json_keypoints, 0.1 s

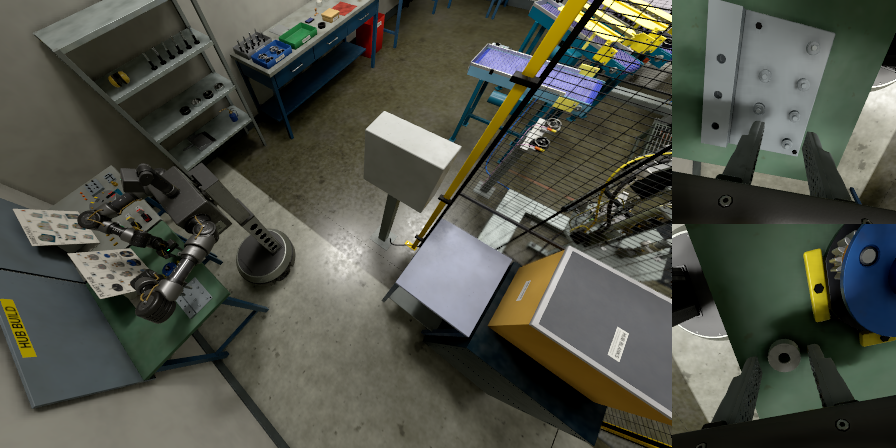R 351 -66 889, 0 0 -100, 100 7 0, 46. L 401 259 976, 0 0 -100, -100 -7 0, 38. Base. Camera -129 1108 2245, -25 -35 -90, -69 71 -9
{"right": {"points": [351.5, -65.7, 1009.0, 318.7, -68.6, 889.0, 384.3, -63.9, 889.0]}, "left": {"points": [400.6, 259.1, 1095.6, 371.4, 257.2, 975.6, 429.7, 261.3, 975.6]}, "base": [0.0, 0.0, 0.000]}

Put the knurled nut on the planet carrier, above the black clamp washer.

{"right": {"points": [351.9, -65.3, 996.2, 319.3, -68.0, 876.1, 384.9, -63.4, 876.2]}, "left": {"points": [400.9, 259.0, 1095.6, 371.7, 257.1, 975.6, 430.0, 261.1, 975.6]}}
